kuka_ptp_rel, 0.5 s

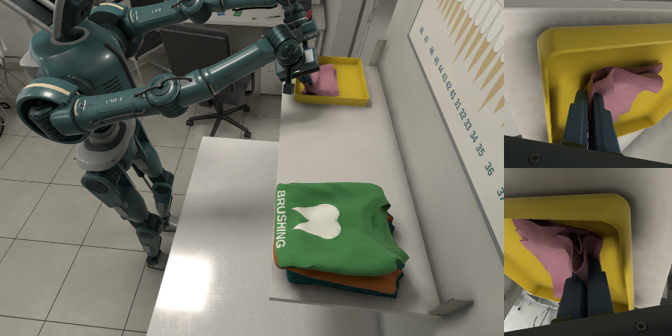R joints 101 -2 -69 25 -93 74 -66, 706 -7 1267, 42 42 -80, -90 7 -43, 3. L joints 110 0 -126 16 -30 73 -89, 710 72 1267, 36 -44 -83, 90 -8 43, 4. Torso joints 507. Base. Camera 597 -778 1813, -5 62 -78, 100 7 0

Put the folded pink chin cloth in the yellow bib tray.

R: PTP_REL {A1 1.05, A2 -0.75, A3 0.30, A4 -2.26, A5 0.20, A6 -0.26, A7 -1.67}
R: GRIP(18.3)
L: PTP_REL {A1 1.86, A2 1.59, A3 0.03, A4 3.57, A5 -0.43, A6 -1.77, A7 0.55}
L: GRIP(17.9)
